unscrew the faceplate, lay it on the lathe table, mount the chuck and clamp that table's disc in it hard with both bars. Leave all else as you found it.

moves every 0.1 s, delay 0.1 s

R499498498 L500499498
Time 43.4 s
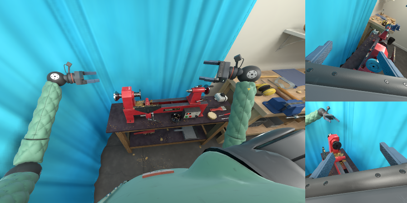C550 R571584382411514543537467587110e615672278 L401609399583526550553492416110e354645256 E481548

B498497499
R500499499 B494490495
L501497498 B489481491
B483471486
R507500498 L506496499 B477463482
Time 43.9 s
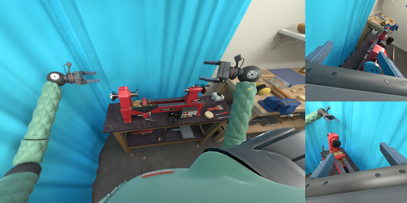C550 R572583381411515543537467587110e618672277 L402610399583526550553491416110e356645255 E481548

B473456479
B469450476
B467448475
B466446473
B468447474
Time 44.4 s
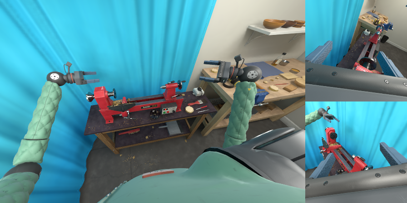C550 R571584381411514543537467587110e614672278 L401609399583526550553492416110e353645255 E481548

B468448474
B470453477
B474459480
B479466483
B485475487
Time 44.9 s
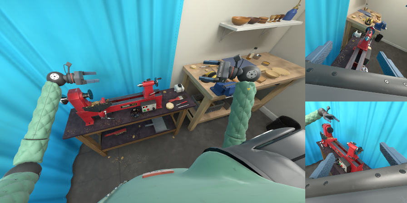C550 R570584382411514543537468587110e613672278 L400609399583526550553492416110e352645256 E481548

B492485493
hold
hold
hold
hold
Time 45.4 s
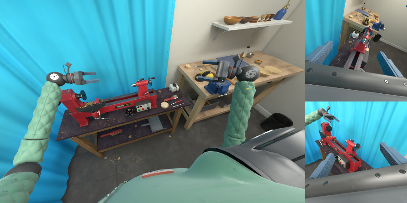C550 R570583382411515543537467587110e615672278 L400610399583526550553491416110e354645255 E481548

hold
hold
hold
hold
hold
